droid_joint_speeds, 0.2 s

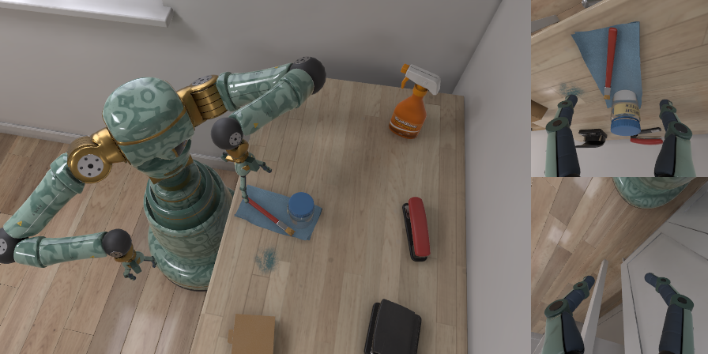R joints 43 76 -56 144 57 -83 -24, 279 -209 730, 15 1 -99, 0 100 1, 50, tips 0 -31 97, 0 30 97. L joints 133 50 -91 132 101 -100 14, 341 140 968, 35 15 -93, -39 92 0, 83, tips 0 47 97, 0 -48 97. Torso joints 228. Camera 749 -55 1829, -42 22 -88, 54 84 -5

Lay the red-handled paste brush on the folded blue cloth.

[0.00, 0.00, 0.00, 0.00, 0.00, 0.00, 0.00, 0.40, 0.000, 0.000, 0.000, 0.000, 0.000, 0.000, 0.26, 0.18, 0.31, -0.05, 0.50, -0.23, -0.36, 0.00, 0.000, 0.010, -0.006, 0.000, 0.000, 0.000, -0.001]
